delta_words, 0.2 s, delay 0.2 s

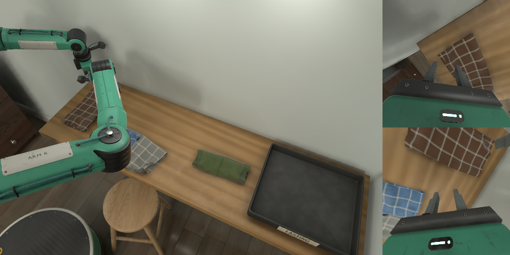R -333 829 754, -10 98 19, -14 -20 97, 37. L -459 841 915, -3 100 7, 44 7 -89, 46. Base. Camera 927, 0 80 60, 100 0 0

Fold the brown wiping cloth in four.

R left 4 down 9 away 39 tipnear 3 cw 10 tipleft 2 L left 6 down 3 away 5 tipnear 3 cw 14 tipright 4 B500500500
